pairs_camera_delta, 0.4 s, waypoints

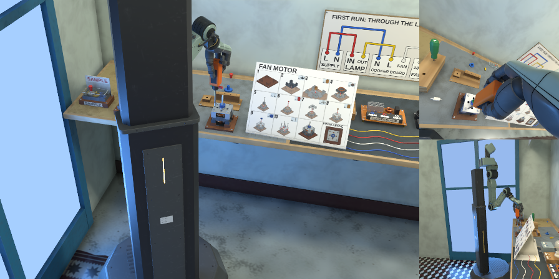R 24 -277 1965, -2 82 58, 54 -48 70, 35, tips 13 27 148, 31 80 150, 9 83 150, -14 52 67. Base. Camera 1183, 1 -81 -58

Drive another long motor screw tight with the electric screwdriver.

position x=+0 y=+4 z=+1 rotation rx=-0.2 ry=+0.1 rz=+0.0 grip=-15 thumb thumb_x=+4 thumb_y=+32 thumb_z=-9 index index_x=-2 index_y=-14 index_z=-4 middle middle_x=-2 middle_y=-16 middle_z=-6 ring ring_x=+0 ring_y=+0 ring_z=+0 | base forward=+0 left=+0 turn_left=+0.0
